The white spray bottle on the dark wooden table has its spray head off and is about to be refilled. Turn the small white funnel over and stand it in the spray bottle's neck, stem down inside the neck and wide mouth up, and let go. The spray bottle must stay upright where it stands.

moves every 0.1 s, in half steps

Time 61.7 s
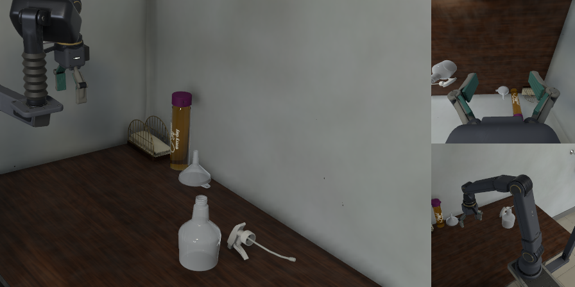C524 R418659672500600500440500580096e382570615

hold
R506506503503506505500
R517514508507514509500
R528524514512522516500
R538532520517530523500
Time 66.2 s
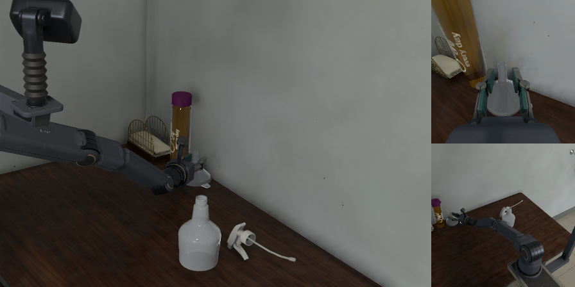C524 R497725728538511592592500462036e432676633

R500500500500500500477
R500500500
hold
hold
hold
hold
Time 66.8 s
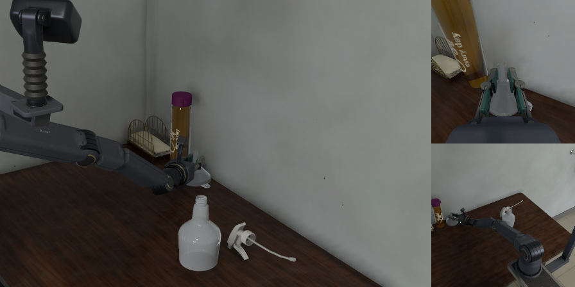C524 R497725728538511592592500462018e432676633

hold
hold
R500500500500500500495
R500490500
R500474500
R500458498
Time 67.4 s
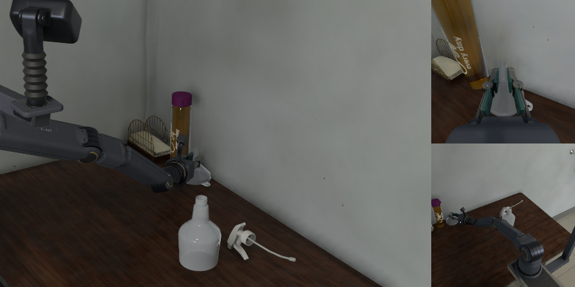C524 R497723728538511592592500462017e434672632

R497444492
R494448487
R494462487
R497478492
R499492496
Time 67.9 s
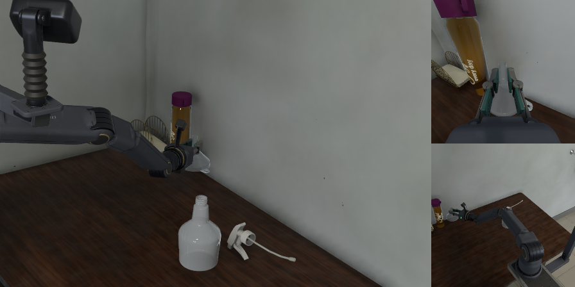C524 R496712725538511592592500462017e441658626

hold
hold
R500500500498500500500
R501496492488500498500e504468499
R501490480476500497500
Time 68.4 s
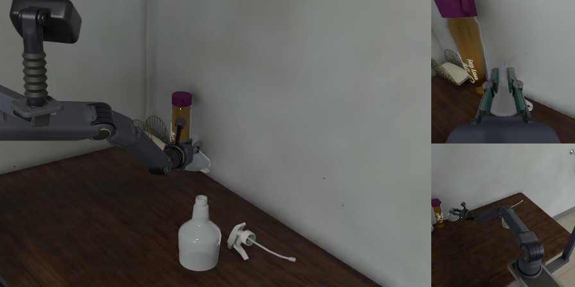C524 R496711724538516591592497462017e442655625

R501484466462500495500
R500482458452500493500
R499478449445500492500
R496476443439500491500
R495476439436500493500
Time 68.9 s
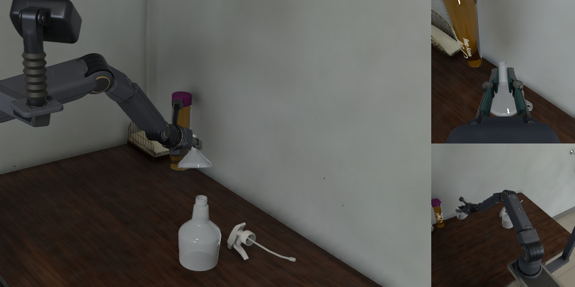C524 R495705710541554574591473469017e440627624

R495474437436500493500
R495474435439500491500
R495474433439500491500
R495474433437502491500
R495474433437502491500
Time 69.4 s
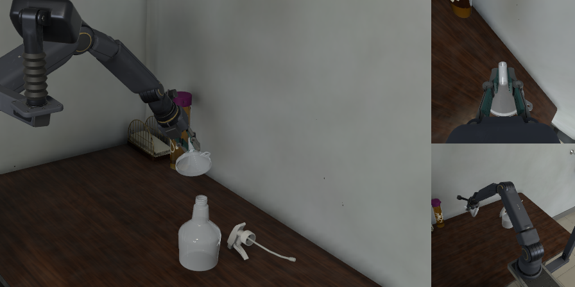C524 R493698692546582533588454491017e429607628

R496474431437500491500
R496476429436500493500
R496476427437500491500
R498478427437500491500
R500478427437502491500e477508537
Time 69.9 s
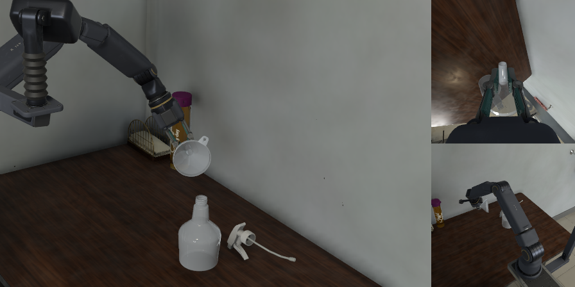C524 R493692672552584483585451520017e422602634

R501480425437502491500
R501482423437500491500
R505484424439500491500
R507484424439500491500
R509488423437500491500
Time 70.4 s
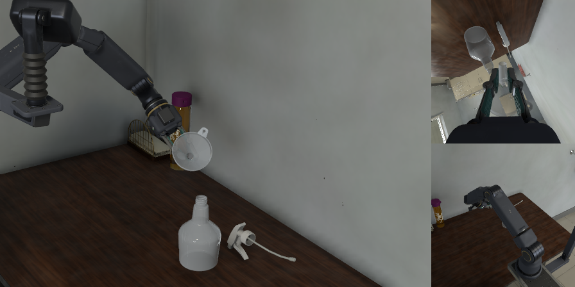C524 R493687650558556441582464545017e419607642

R511490421437500491500
R515492421439500491500
R517496422439500491500
R519498422439500489500
R520502430445500492500
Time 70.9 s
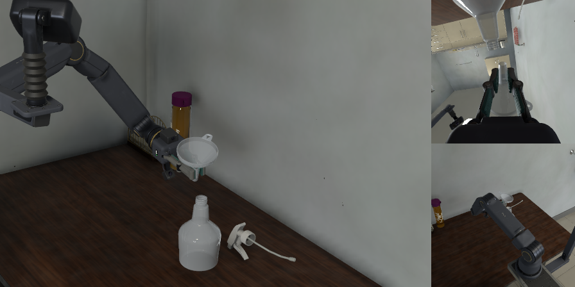C524 R498686629561510421579488560017e421621649

R519504440454500493500
R514504456466500495500
R510504471478500497500
R506502485490500499500
hold
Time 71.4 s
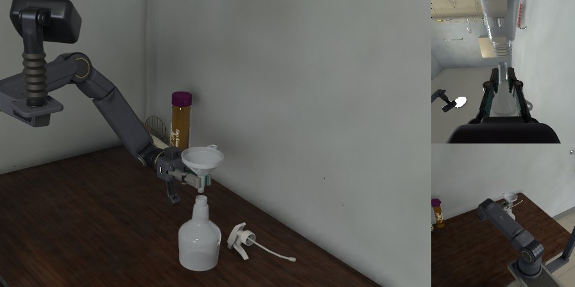C524 R501687620561489421579500561017e424633650

R500500500500500500500
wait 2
R502504500
R502510500
R502512500
R502512500
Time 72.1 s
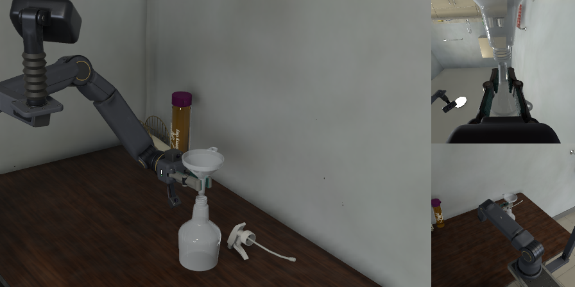C524 R501688620560489421579500561017e424634650

R502512500
R500512500
R500512500
R500510500
R500510500
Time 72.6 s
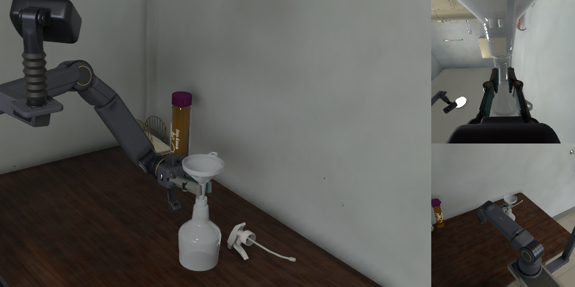C524 R501692620561489421579500561017e425637650

R500512500
R500512500
R500510500
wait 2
R500500500500500500525
hold
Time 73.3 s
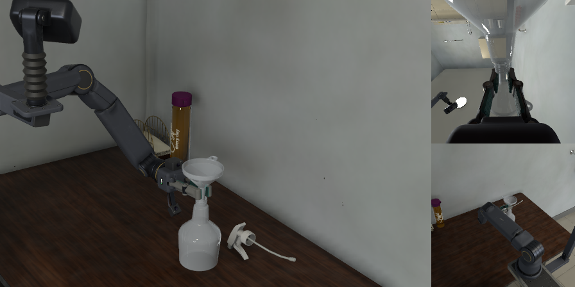C524 R501694620561489421579500561017e425640649

hold
hold
hold
hold
hold
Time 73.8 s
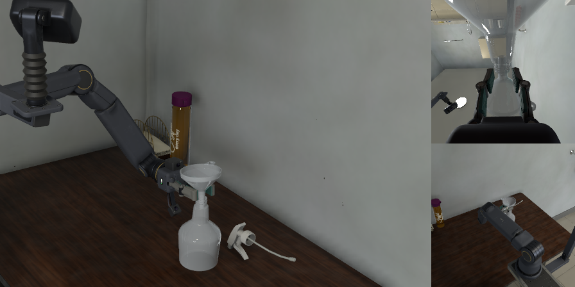C524 R501694620561489421579500561041e425640649

hold
R500500500500500500511
R500506500
R500514500500500500525e497514506
R500518500
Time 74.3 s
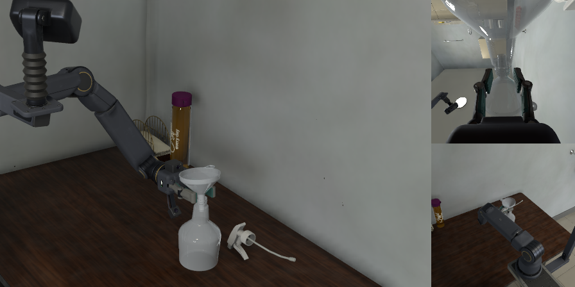C524 R501696620560489421579500561042e425641650

R500520500500500500535
R493514507
R485504520
R468500542
R453500562
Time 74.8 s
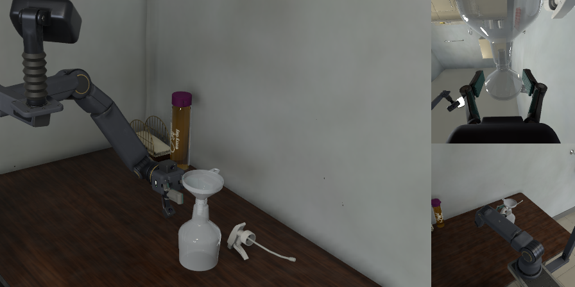C524 R496698626561490421579500561077e423644652

R445500573
R445500573
R456500556
R471500536
R486500516
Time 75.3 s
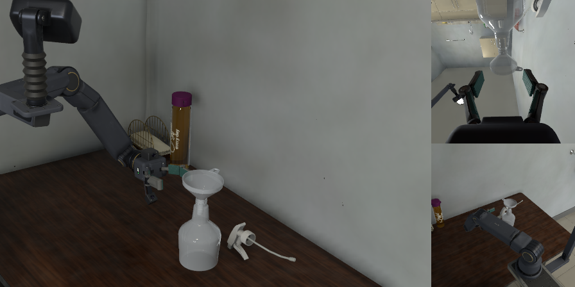C524 R485698641561490421579500561077e415644658

hold
hold
R502500500
hold
hold
hold
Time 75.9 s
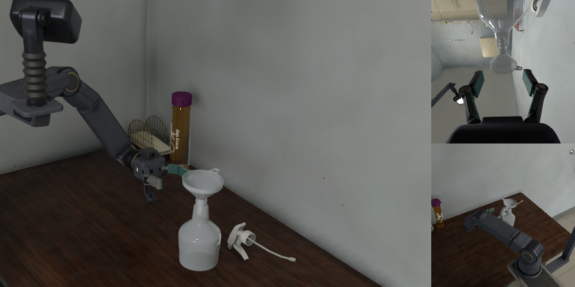C524 R485698642560489421579500561077e415644658

hold
hold
hold
hold
hold
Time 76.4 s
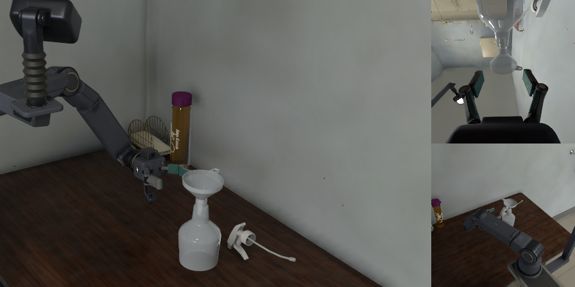C524 R485698642560489421579500561077e415644658

done
